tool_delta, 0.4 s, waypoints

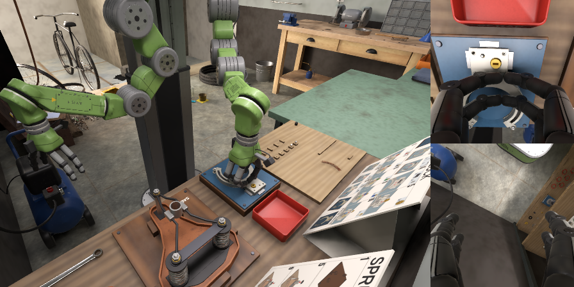R -502 520 583, 0 100 0, 96 0 -28, 126, tips 18 -74 147, 18 74 147, -18 74 147, -18 -74 147. L 89 516 531, 0 100 0, -74 0 -68, 1, tips 19 9 131, 18 -7 131, -18 -7 130, -18 6 130. Base. Camera 1365, 1 58 82, 100 -1 0

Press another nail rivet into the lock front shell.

R500500500 L500500500500500500512t500505500i500493500m500494500r500507500 B500500500
